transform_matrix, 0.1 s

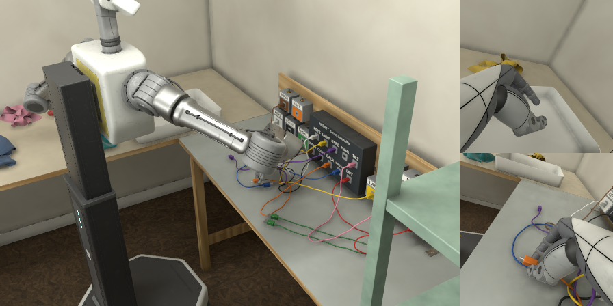R 450 -258 838, -31 9 -95, 31 95 -2, 2, tips 16 37 134, 17 63 135, 7 48 72, -11 44 64. L 381 421 981, 83 -22 -51, -26 -97 0, 13, tips 15 -30 134, 16 -71 135, 7 -47 80, -11 -43 71. Base. Camera -466 -1555 1916, 45 73 -52, 84 -54 -4
right matrix: -0.897 0.313 -0.311 0.450 0.302 0.950 0.085 -0.258 0.322 -0.017 -0.946 0.838; gripper: 0.002; thumb: 0.016 0.037 0.134; index: 0.017 0.063 0.135; middle: 0.007 0.048 0.072; ring: -0.011 0.044 0.064
left matrix: 0.488 -0.258 0.834 0.381 -0.132 -0.966 -0.222 0.421 0.863 -0.001 -0.506 0.981; gripper: 0.013; thumb: 0.015 -0.030 0.134; index: 0.016 -0.071 0.135; middle: 0.007 -0.047 0.080; ring: -0.011 -0.043 0.071
base: 0.000 0.000 0.000

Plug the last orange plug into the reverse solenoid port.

right matrix: -0.826 0.457 -0.329 0.451 0.429 0.889 0.158 -0.254 0.365 -0.011 -0.931 0.841; gripper: 0.000; thumb: 0.017 0.048 0.131; index: 0.019 0.053 0.132; middle: 0.007 0.048 0.069; ring: -0.011 0.045 0.061
left matrix: 0.488 -0.258 0.834 0.381 -0.131 -0.966 -0.222 0.420 0.863 -0.001 -0.505 0.981; thumb: 0.016 -0.030 0.134; index: 0.017 -0.071 0.135; middle: 0.006 -0.047 0.080
